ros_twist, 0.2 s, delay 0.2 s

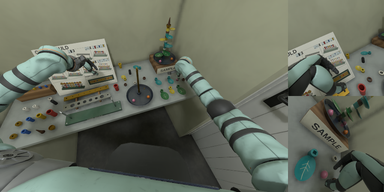R 679 -180 48, -2 -21 -98, 100 -6 0, 19, tips 13 17 104, 13 61 105, 5 37 62. L 496 323 216, 18 -38 -91, -90 -43 0, 15, tips 13 -20 104, 13 -59 105, 5 -37 62. Base. Camera 125 11 573, 55 8 -83, 12 -99 -1

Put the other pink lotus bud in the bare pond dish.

right_twist: {linear: {x: 0.002, y: -0.004, z: -0.067}, angular: {x: 0.00, y: 0.00, z: 0.00}}
right_gripper: {position: 0.018}
right_thumb: {thumb_x: 0.000, thumb_y: 0.000, thumb_z: 0.000}
right_index: {index_x: 0.000, index_y: 0.000, index_z: 0.000}
right_middle: {middle_x: 0.000, middle_y: 0.000, middle_z: 0.000}
left_twist: {linear: {x: 0.000, y: 0.000, z: 0.000}, angular: {x: 0.00, y: 0.00, z: 0.00}}
left_gripper: {position: 0.015}
left_thumb: {thumb_x: 0.000, thumb_y: 0.000, thumb_z: 0.000}
left_index: {index_x: 0.000, index_y: 0.000, index_z: 0.000}
left_middle: {middle_x: 0.000, middle_y: 0.000, middle_z: 0.000}
cmd_vel: {linear: {x: 0.000, y: 0.000}, angular: {z: 0.00}}
